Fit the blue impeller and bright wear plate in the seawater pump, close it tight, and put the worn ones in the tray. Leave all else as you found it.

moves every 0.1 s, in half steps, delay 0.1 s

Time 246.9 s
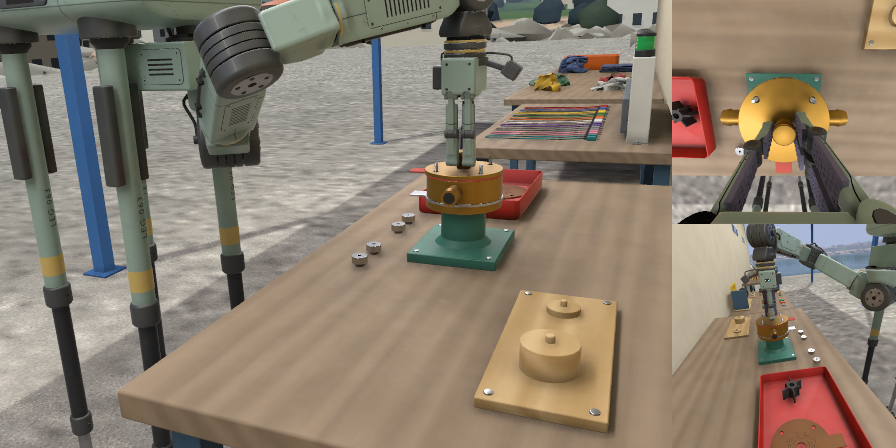C516 R547541501500600500458500409026e466498465

hold
hold
R500496500500500500510
R500500500500500500507
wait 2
R500500500
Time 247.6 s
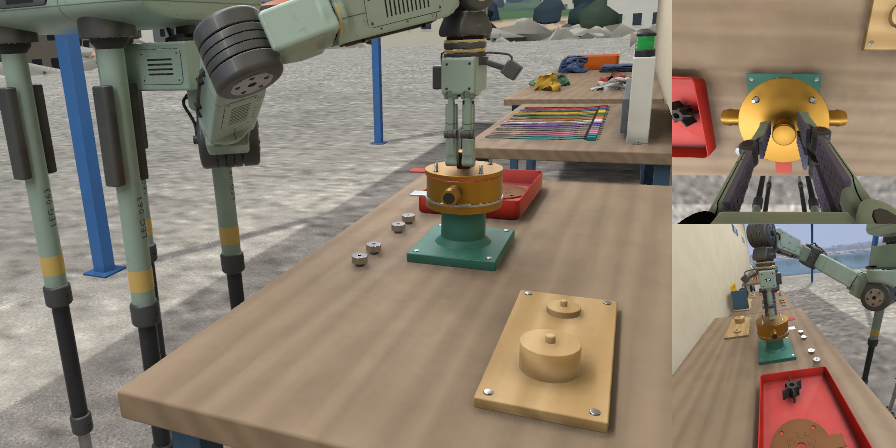C516 R547541501500600500458500409034e466498465

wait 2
R500488500
R500472500
R496458501500492500500
R488452500500480500500
R462454501500458500500
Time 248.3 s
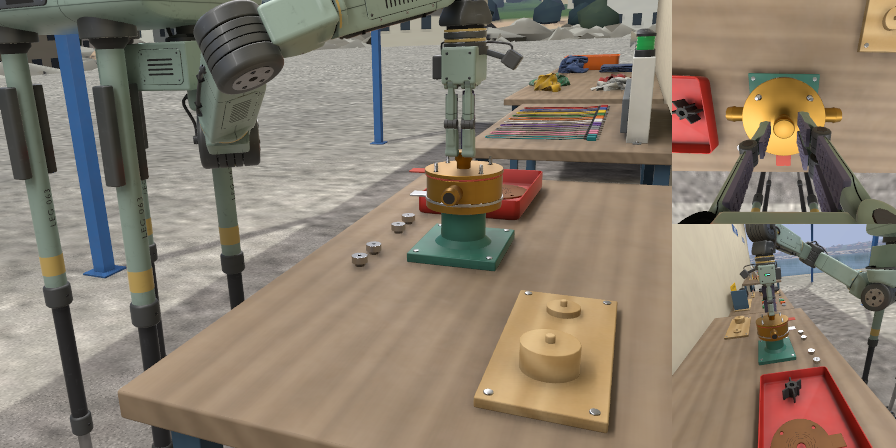C516 R547536501500600500460500408034e466496466

R427464502500432500500
R401490502500414500500
R395520501500408500500e421544471
R403552500500406502500e410534481
R415576502502404502500e406526491
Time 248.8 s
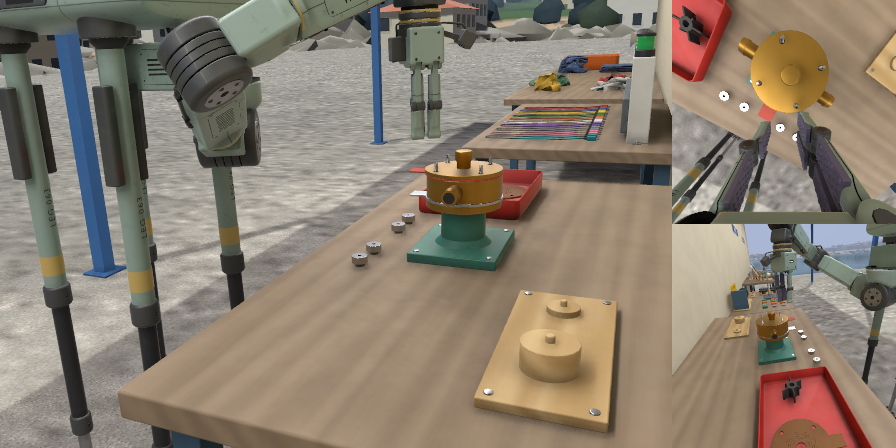C516 R528530501501600500520499402034e453502461

R433594503501404504500e418526494
R449604503502404502500e436532495
R469600502500414502500e463542491
R482592501500424500500e482560485
R490576501500436500500e496562485
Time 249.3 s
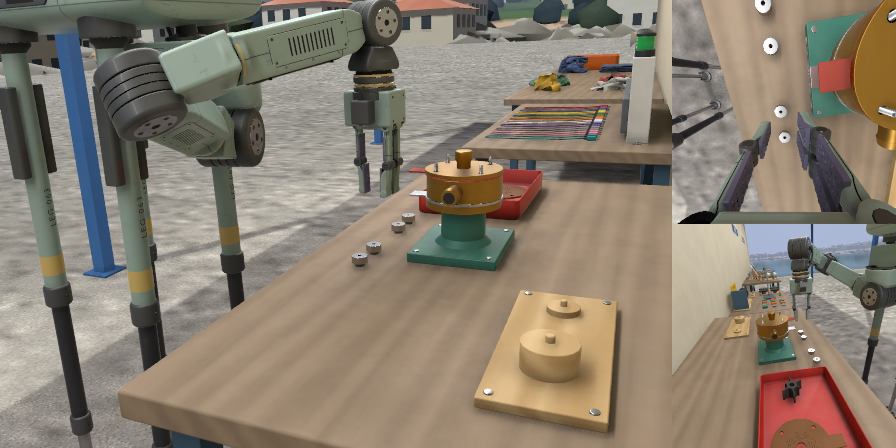C516 R512554501500600500587500451034e434511458

R496554499500454500500
R498534500500472500500
R500514500500488500500
hold
hold
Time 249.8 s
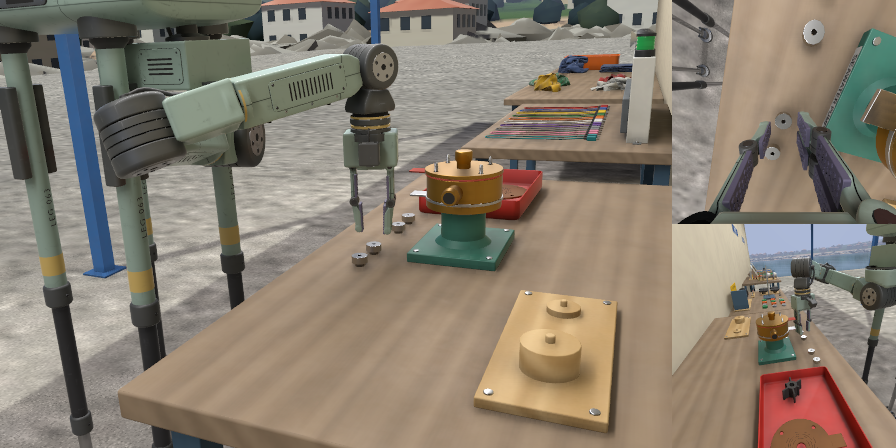C516 R510567501500600500599500486034e434522456

R498518500
R498536498
R498542498
R500534500
R500520500
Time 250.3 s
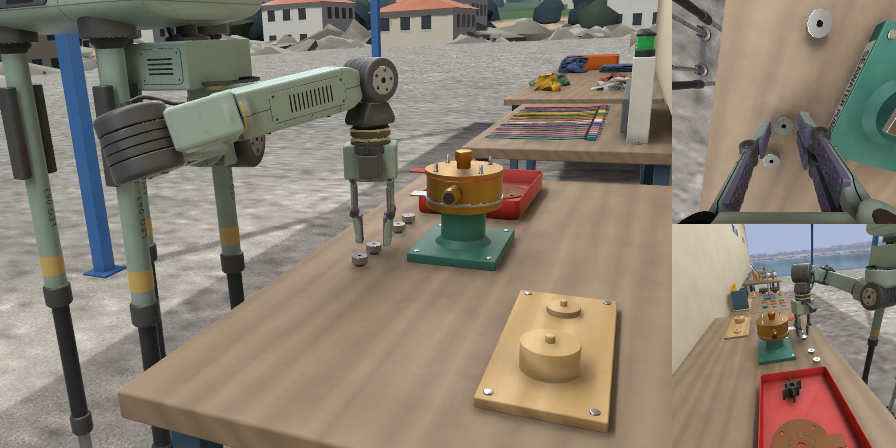C516 R510574501500600500599500486034e433526455

hold
R500500500
hold
R500500500500500500485
R500500500
hold
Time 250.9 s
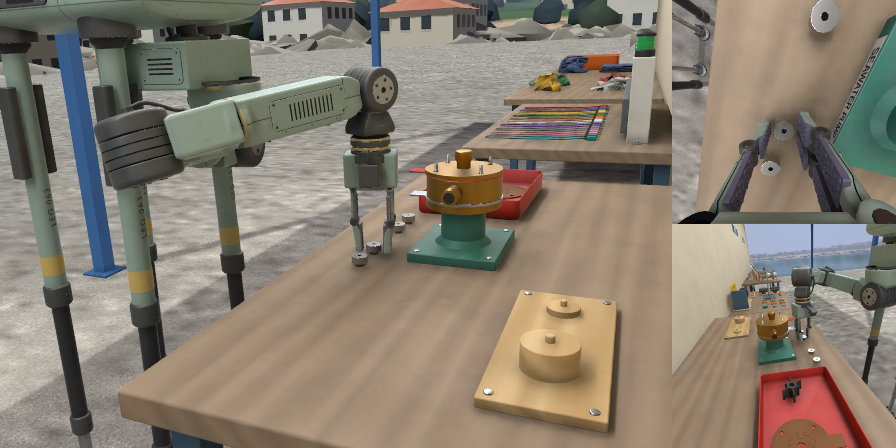C516 R510576501500600500599500486034e433526455

hold
hold
hold
R500500500500500500493
R500500500500500500504
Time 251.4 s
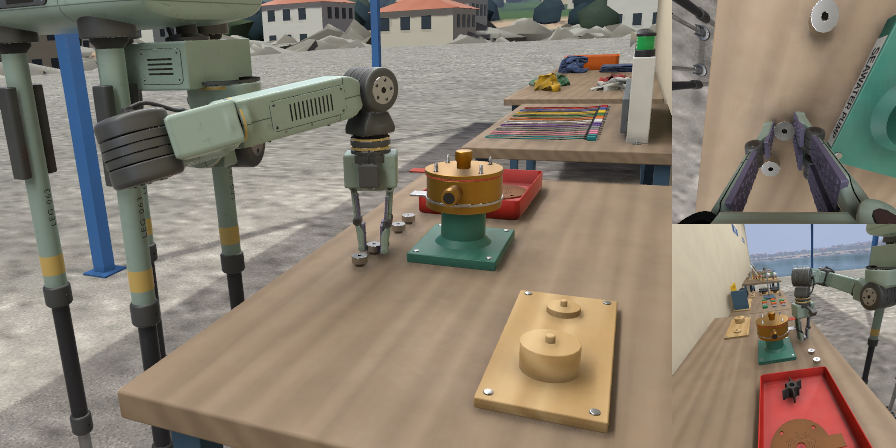C516 R510576501500600500599500486024e433526455

R500496500500498500500
R500476500500486500500
R500450500500470500500e504478503
R502422498500448500500e503444510
R506402499500428502500e500416516
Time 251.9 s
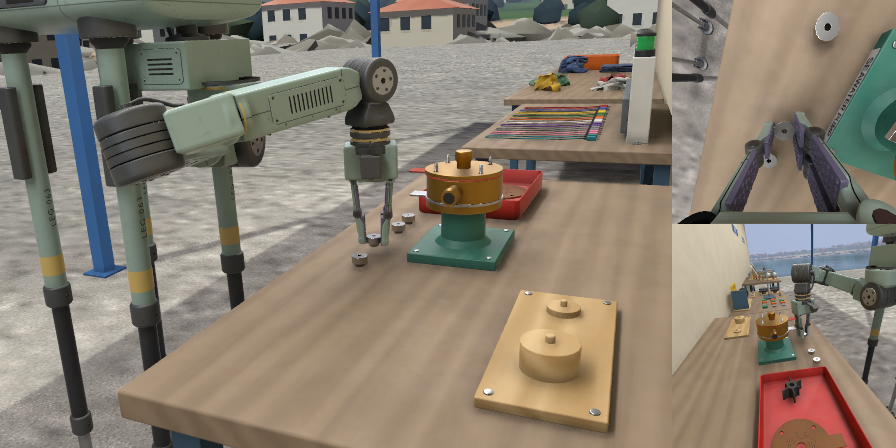C516 R510570501500600500600500497024e433524455

R510390497500416502500e507416519
R516388498500410500500e518434517
R527394496502412500500e539462508
R540398491500412502500e551458509
R561414486500412502500e572466508
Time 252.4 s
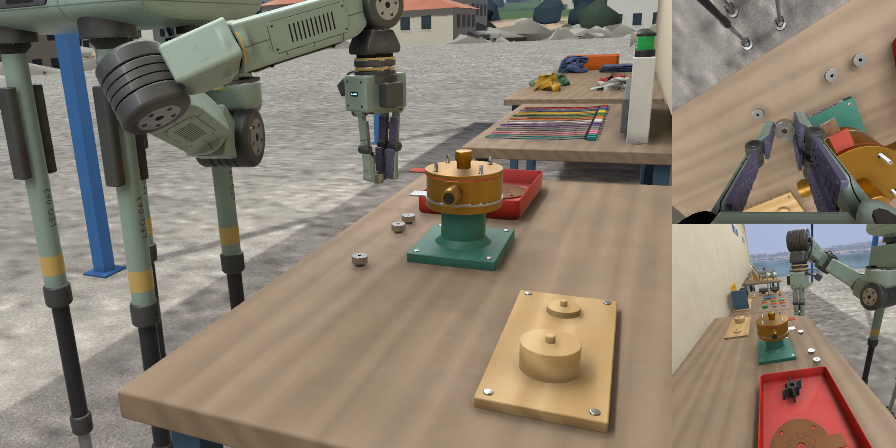C516 R514543500500600500576500565024e437507459

R577440485500416500500e578474509
R581482485500422500500e572488506
R573518484498434498500e563512499
R550534489498452498500
R527536494500470498500
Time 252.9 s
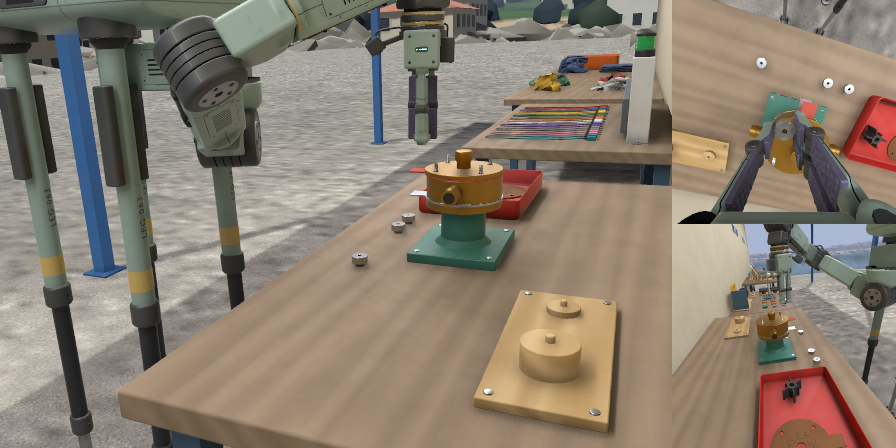C516 R532531497499600500512500599024e456502461

R510524497500484498500
hold
R500502500
hold
hold
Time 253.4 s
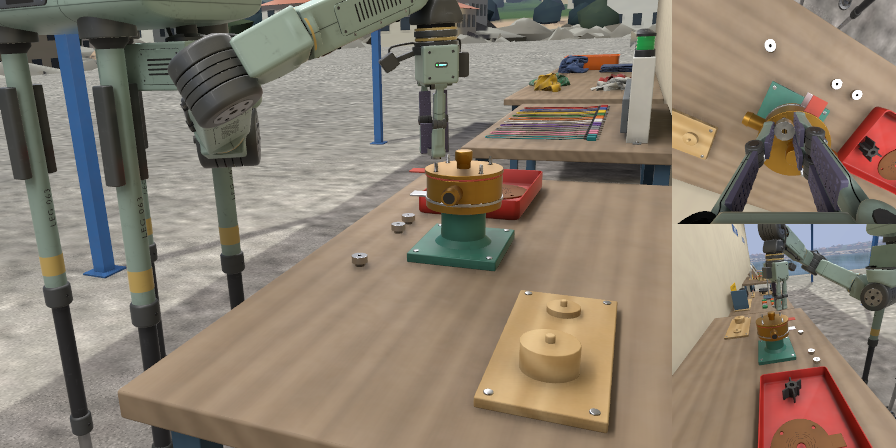C516 R535536496500600500497500600024e459506460

hold
R500502500
R500506500
R500510500
R500510498
R500510498
R500512500
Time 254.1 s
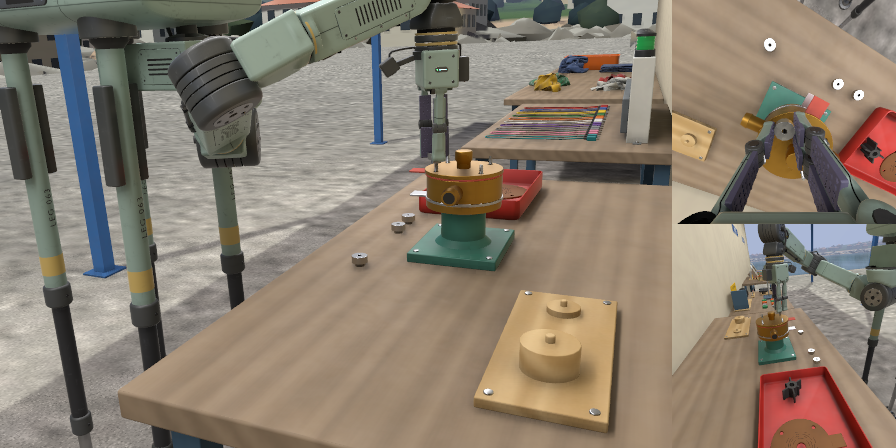C516 R535538496500600500497500600024e459507459

R500512500
R500510500
R500508500
R500500500
hold
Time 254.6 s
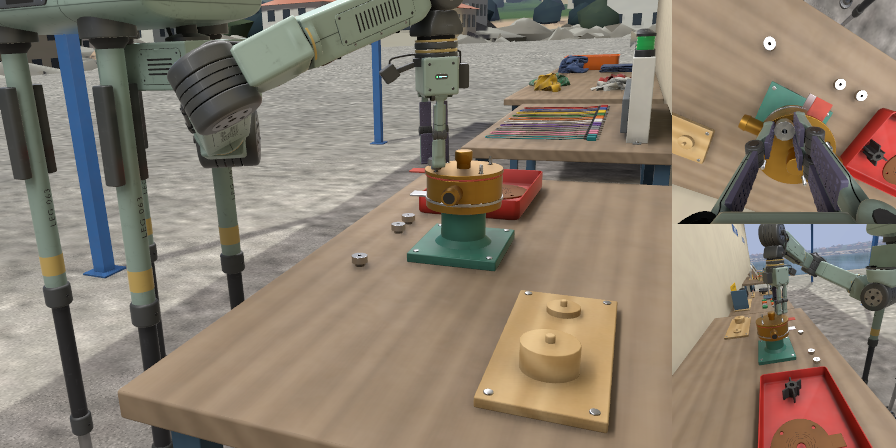C516 R535540496500600500497500600024e459509459

hold
hold
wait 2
R500500500500512502500
R500500500500528502500
R500500500500564500500
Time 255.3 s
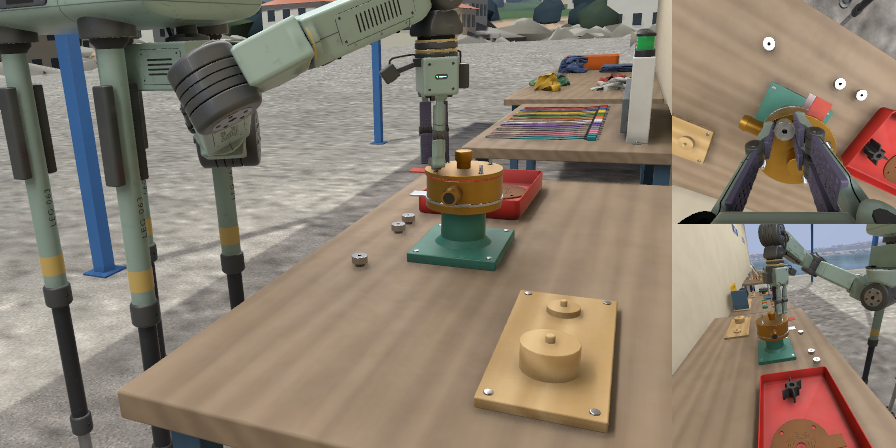C516 R535540496500600500501500600024e459508459

R500500500500600500500
R500500500500618500500e475444521
R500500500500622500500e477448521
R500500500500622500500e488472512
R500500500500620500500e500498502
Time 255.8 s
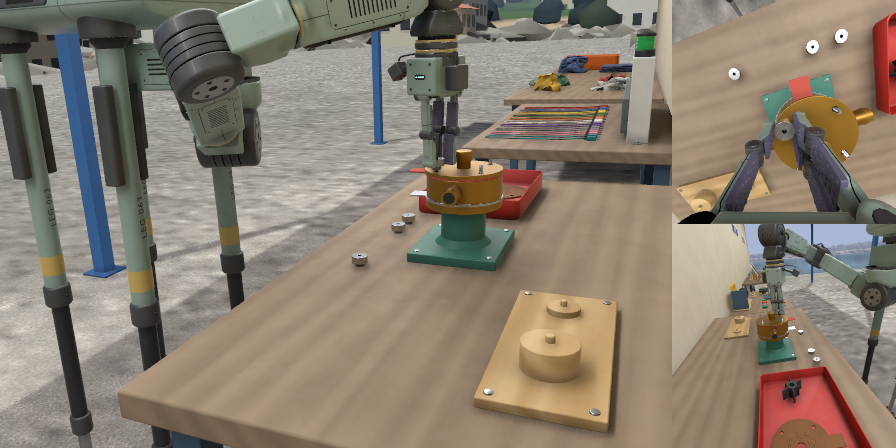C516 R535540496500600500576500565024e454498463

R502500500500620500500e502504498
R502500500500620500500e500500500
R502500500500620500500e502502498
R502500500500620500500e503506496
R502500498500622500500e500500500
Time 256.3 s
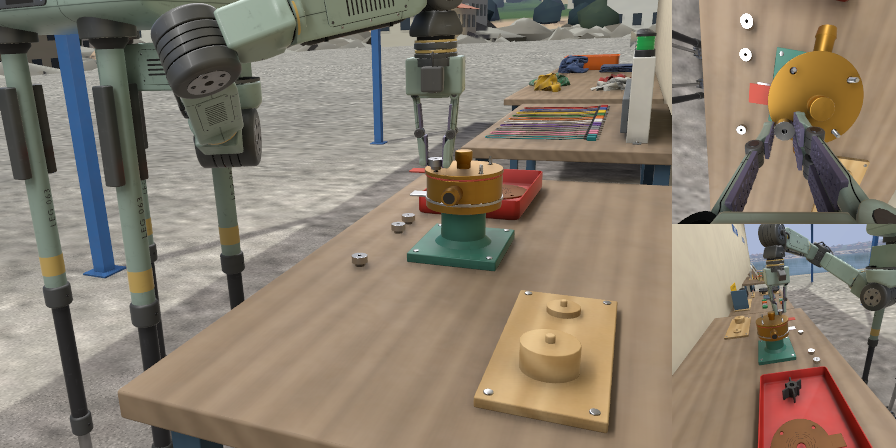C516 R535540496500600501592500461023e453497463

R502500498500620500500e500500500
R502500498500622500500e502506498
R502500498500622500500e497494504
R500500498500620500500e498496502
R500500498500620500500e500502498
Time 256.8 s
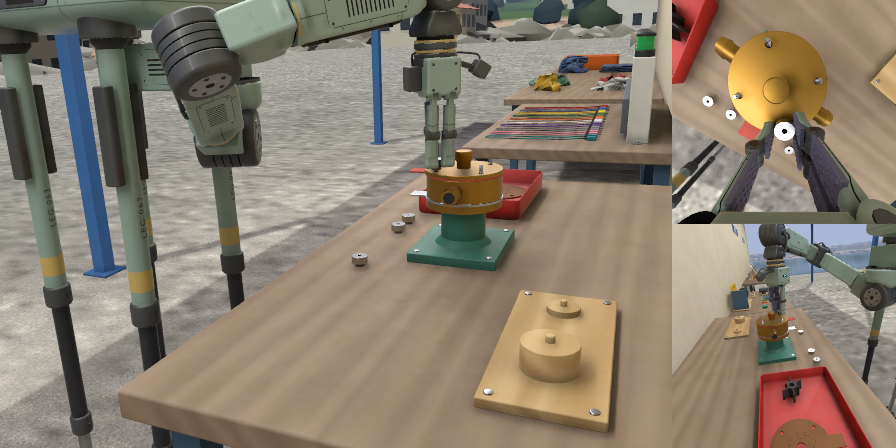C516 R535540497500600500506500400024e453497463

R500500498500620500500e500498500
R500500498500622500500e500498502
R500500498500620500500e502504498
R498500498500622500500e500502500
R498500498500622500500e498496502
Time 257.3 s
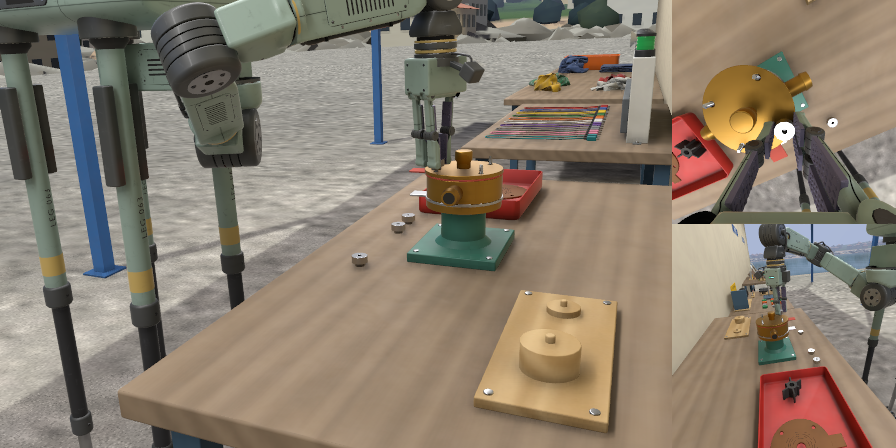C516 R535540497501600500414500450023e453497463

R498500498500620500500e500504498
R498500500500622500500e495488505
R498500500500612500500e492478511
R498500500500570500500
R498500500500528500500e498500500
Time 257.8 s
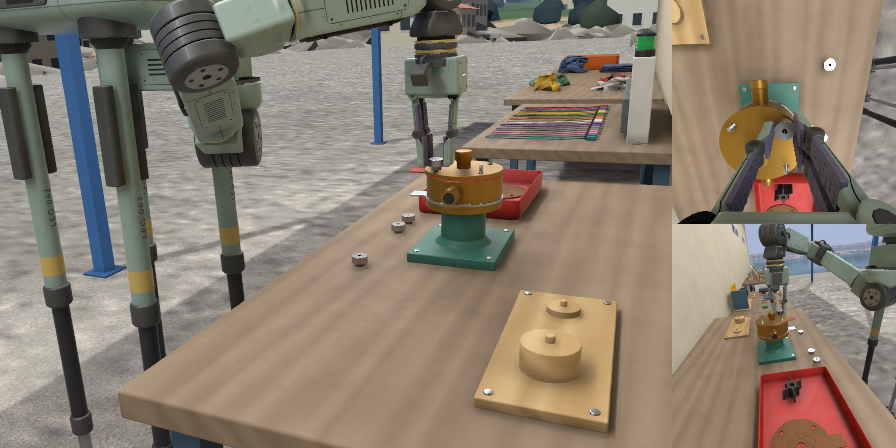C516 R536540496500600500415501553023e452495464

hold
hold
R498500500500488500510
R498500500500470500500
R498500500500434500500
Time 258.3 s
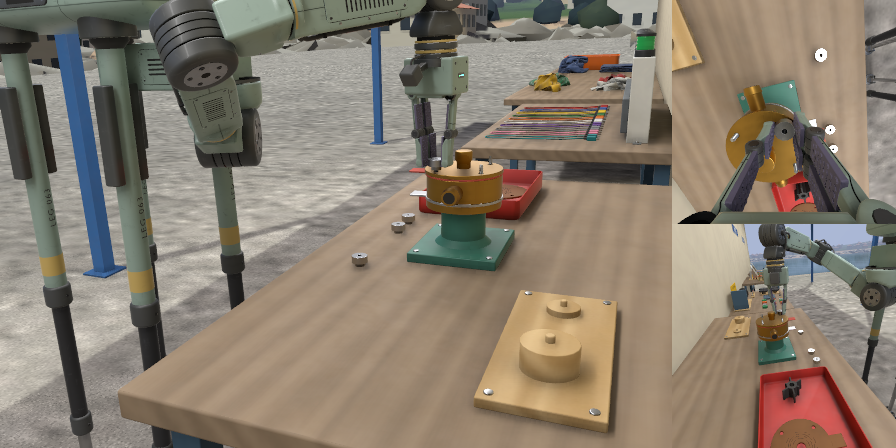C516 R535540496500600500421501561024e452495464

R500500502500398500500
R500502500500382500500
R500502500500380500500e518538486
R500500500498380500500e513524492
R500500500498378500500e504504499
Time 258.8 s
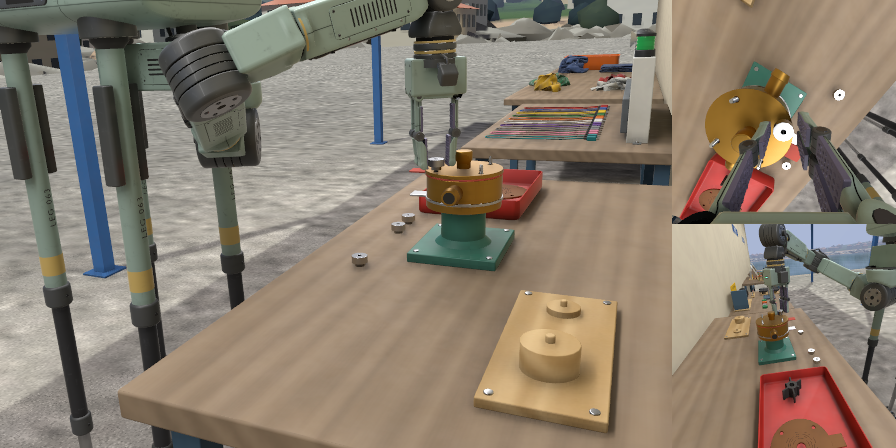C516 R535540496501600500405501468034e457506459

R500500500500380500500e500496502
R500500500500380500500e502502500
R500500500500378500500e500500500
R500500500500378500500e500500500
R500500500500382500500e500500500
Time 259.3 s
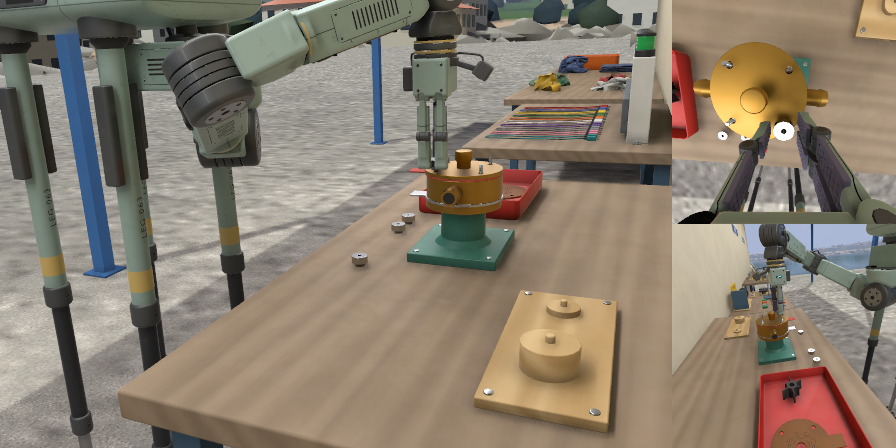C516 R535540496501600501476501403034e457506459

R500500500500382500500e500500500
R500500500500380500500e502500500
R500500500500380500500e500496502
R500500500500380500500e500498500
R500500500500380500500e502504498
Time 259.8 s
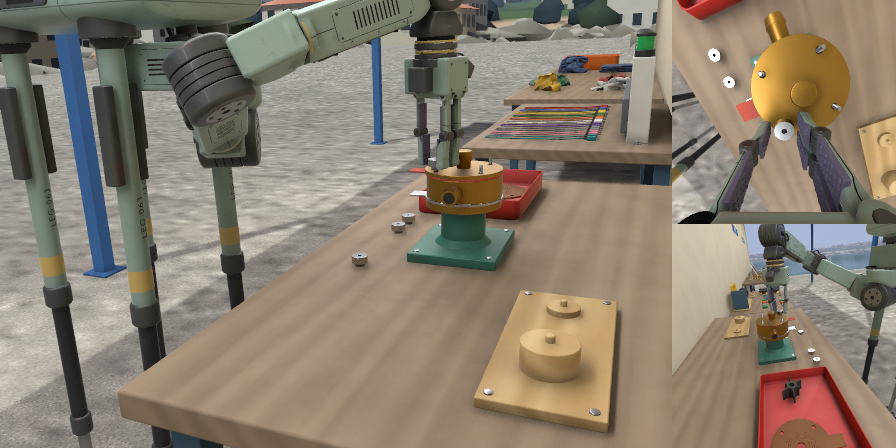C516 R535540496500600501576501435034e457506460

R500500500500378500500e500500500
R500500500500380500500e500500500
R500500500500378500500e500500500
R500500500500378500500e498494502
R500500500500378500500e500500500
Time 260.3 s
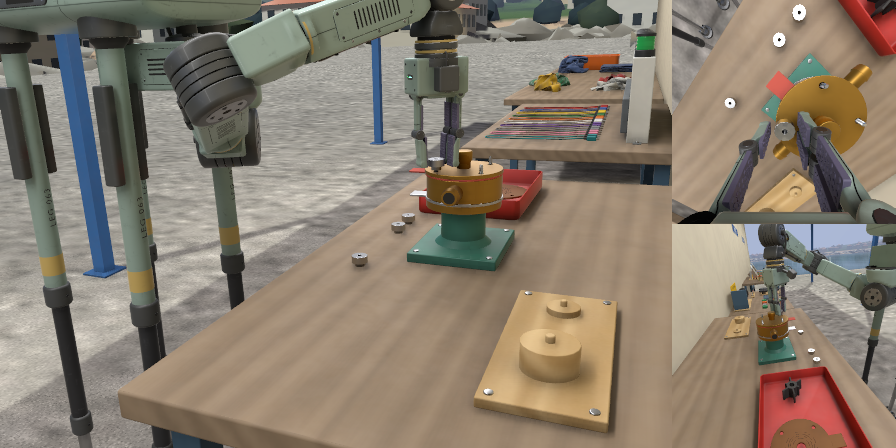C516 R535540496500600500592500539034e457506460

R500500500500378500500e502500500
R502500500500380500500e500504498
R500500500500388500500e500500500
R500500500500428500500
R500500500500474500500
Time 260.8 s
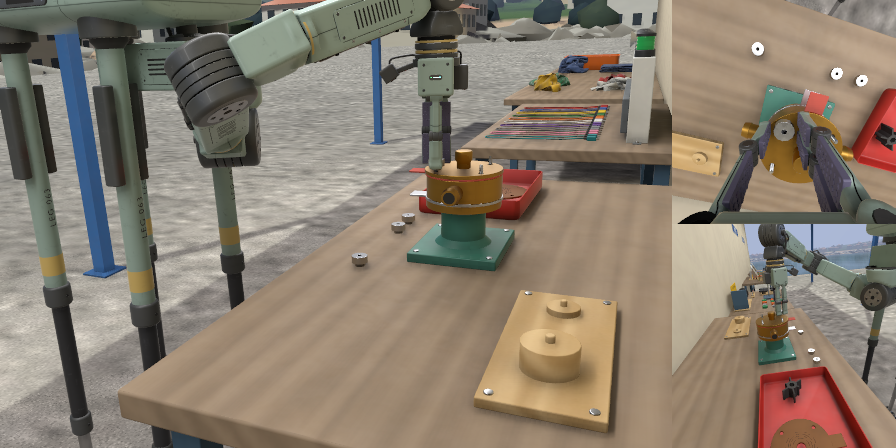C516 R535540496500600500508500600034e457506460

hold
hold
R500500500500512500486
R500500500500528500500
R500500500500566500500
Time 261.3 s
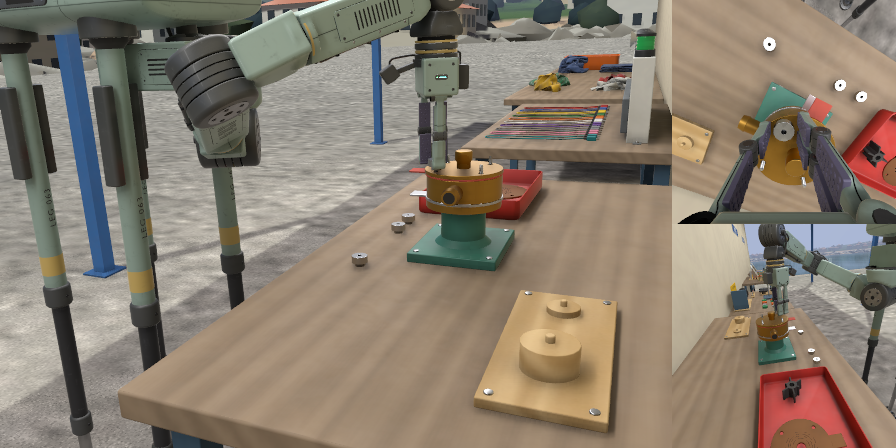C516 R535540496500600500499500600033e458506459

R500500500500600500500e477452517
R498500500500618500500
R498500500500620500500e486470512
R498500500500620500500e500498502
R500500500500620500500e500502500
